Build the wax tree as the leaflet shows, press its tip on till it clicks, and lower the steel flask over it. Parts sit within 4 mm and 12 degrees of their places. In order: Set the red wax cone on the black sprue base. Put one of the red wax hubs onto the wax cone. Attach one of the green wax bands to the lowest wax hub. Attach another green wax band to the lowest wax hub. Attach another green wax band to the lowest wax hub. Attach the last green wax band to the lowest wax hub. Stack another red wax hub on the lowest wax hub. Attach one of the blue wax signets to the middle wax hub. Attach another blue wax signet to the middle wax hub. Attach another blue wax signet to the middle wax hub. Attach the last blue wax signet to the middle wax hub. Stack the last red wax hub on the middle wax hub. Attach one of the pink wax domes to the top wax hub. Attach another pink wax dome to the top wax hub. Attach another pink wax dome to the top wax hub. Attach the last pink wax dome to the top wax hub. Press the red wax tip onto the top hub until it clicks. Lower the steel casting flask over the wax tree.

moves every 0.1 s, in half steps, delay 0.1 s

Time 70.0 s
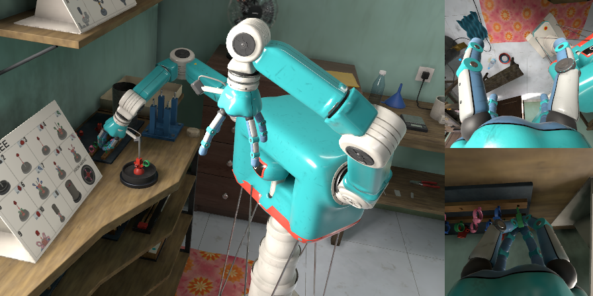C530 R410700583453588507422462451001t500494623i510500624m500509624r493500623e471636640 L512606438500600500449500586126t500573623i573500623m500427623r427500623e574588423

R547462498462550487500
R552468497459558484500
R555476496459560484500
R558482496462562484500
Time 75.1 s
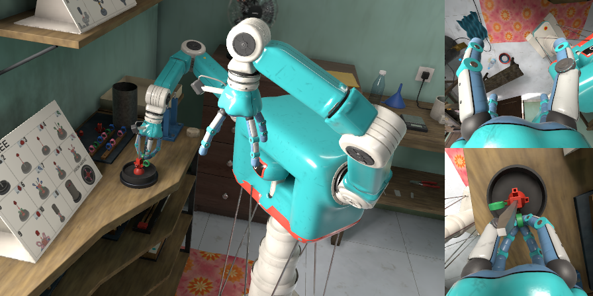C530 R448699567486597478479519596006t500492623i512500624m500511624r490500623e479630645 L512606438500600500449500586126t500573623i573500623m500427623r427500623e574588423

Rt500489501i508500500
Rt500493500
hold
hold
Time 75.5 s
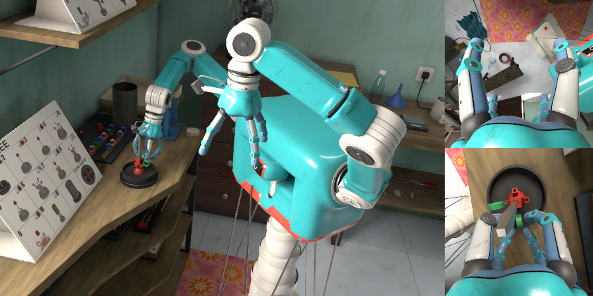C530 R448699567486597478479519596028t500479623i521500623m500520623r480500623e479630645 L512606438500600500449500586126t500573623i573500623m500427623r427500623e574588423

hold
R502494501t500499500i501500500m500501500r498500500
R503486502t500493500i507500500m500507500r493500500
R502474507502498501500
R496466509504486505500
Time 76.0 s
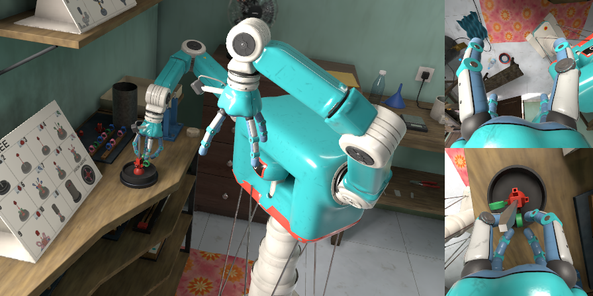C530 R448697568486597478479519596035t500475623i524500623m500524623r476500623e480629646 L512606438500600500449500586126t500573623i573500623m500427623r427500623e574588423

R486462512507472508500
R472464517513454512500
R463472520517440518500
R452480524520436520500
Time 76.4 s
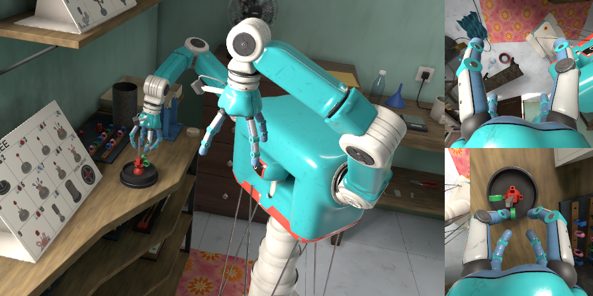C530 R443690571484597481453509588042t500472623i528500623m500528623r473500623e481628646 L512606438500600500449500586126t500573623i573500623m500427623r427500623e574588423

R446488529523434520500
R440500537524434518500
R434508541527434518500
R434512541528434516500
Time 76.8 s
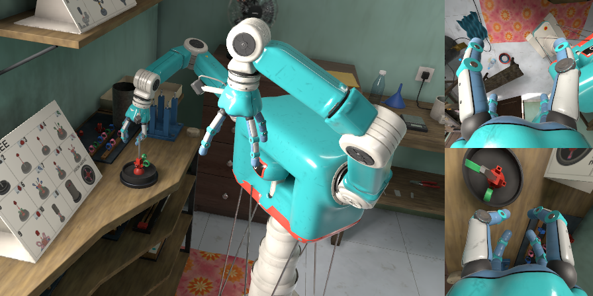C530 R431689578478597489417488554042t500472623i528500623m500528623r473500623e479629645 L512606438500600500449500586126t500573623i573500623m500427623r427500623e574588423

R435512536528434513500
R435512536528434513500
R435514536530434513500
R438516533532434511500
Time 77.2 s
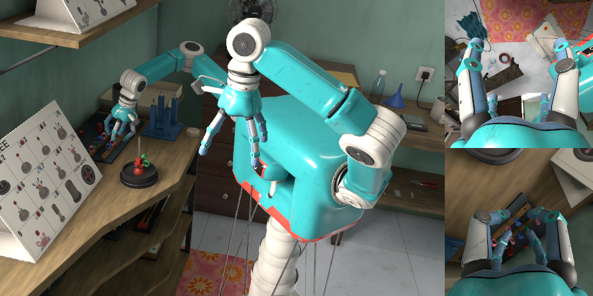C530 R416692587472596497404472504042t500472623i528500623m500528623r473500623e475633644 L512606438500600500449500586126t500573623i573500623m500427623r427500623e574588423

R438520529531436508500
R444522525530442507500
R452522521526450505500
R466520515519464504500
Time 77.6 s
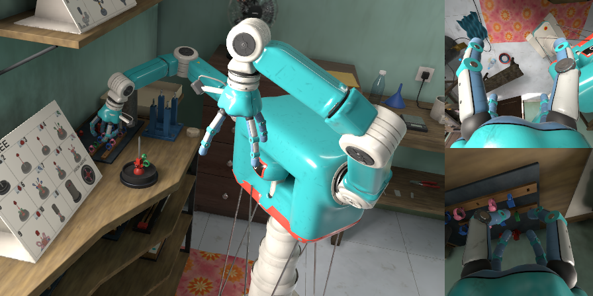C530 R403697593467594504415472455042t500472623i528500623m500528623r473500623e471637641 L512606438500600500449500586126t500573623i573500623m500427623r427500623e574588423

R481516508510482503500e492502491
R492508504504494501500e495496494
hold
hold
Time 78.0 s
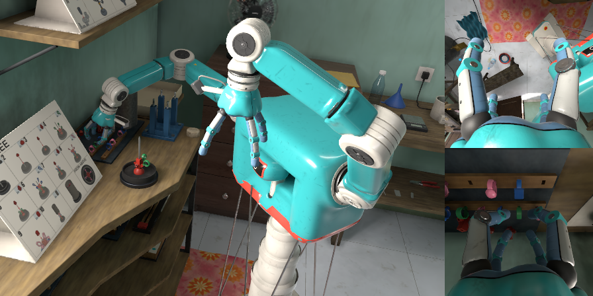C530 R398700595465593507422475442042t500472623i528500623m500528623r473500623e469638639 L512606438500600500449500586126t500573623i573500623m500427623r427500623e574588423

hold
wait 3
R499504502t500505500i495500500m500495500r504500500
R495514504
R492522504t500505500i495500500m500495500r504500500
